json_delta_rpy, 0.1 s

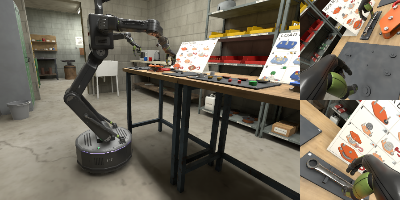R 615 -117 921, -1 0 -100, 99 13 -1, 36, tips 15 21 125, 23 72 125, 7 72 125, -10 40 66, -21 39 60. L 419 242 998, 0 -1 -100, -89 45 0, 15, tips 15 -26 125, 15 -67 125, 7 -44 74, -10 -41 66, -21 -39 60. Base. Camera -160 -1466 996, 38 89 -26, 92 -39 1

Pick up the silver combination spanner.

{"right": {"position": {"x": -0.1, "y": 0.3, "z": -1.1}}}
